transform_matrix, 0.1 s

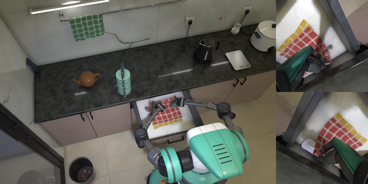R 645 -101 816, 92 0 -40, -40 0 -92, 0, tips 15 38 125, 21 50 125, 8 50 127, -10 43 56, -22 42 51. L 646 102 817, 92 0 -39, 39 1 92, 0, tips 15 -41 124, 25 -48 125, 6 -47 124, -10 -43 56, -22 -42 51. Base. Camera -216 445 2518, 50 -12 -85, -25 -97 -1
right matrix: -0.002 -0.397 0.918 0.645 -1.000 0.003 -0.001 -0.101 -0.002 -0.918 -0.397 0.816; gripper: 0.000; thumb: 0.015 0.038 0.125; index: 0.021 0.050 0.125; middle: 0.008 0.050 0.127; ring: -0.010 0.043 0.056; little: -0.022 0.042 0.051
left matrix: -0.003 0.393 0.920 0.646 1.000 0.007 0.000 0.102 -0.006 0.920 -0.393 0.817; gripper: 0.000; thumb: 0.015 -0.041 0.124; index: 0.025 -0.048 0.125; middle: 0.006 -0.047 0.124; ring: -0.010 -0.043 0.056; little: -0.022 -0.042 0.051
base: 0.000 0.000 0.000

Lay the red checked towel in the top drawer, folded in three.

right matrix: -0.001 -0.399 0.917 0.657 -1.000 0.002 0.000 -0.101 -0.002 -0.917 -0.399 0.799; thumb: 0.018 0.072 0.110; index: 0.020 0.037 0.119; middle: 0.004 0.033 0.116; ring: -0.011 0.042 0.056; little: -0.021 0.041 0.051
left matrix: 0.000 0.400 0.917 0.657 1.000 0.004 -0.002 0.102 -0.005 0.917 -0.400 0.798; thumb: 0.018 -0.070 0.110; index: 0.019 -0.035 0.120; middle: 0.004 -0.035 0.117; ring: -0.010 -0.043 0.055; little: -0.021 -0.041 0.051
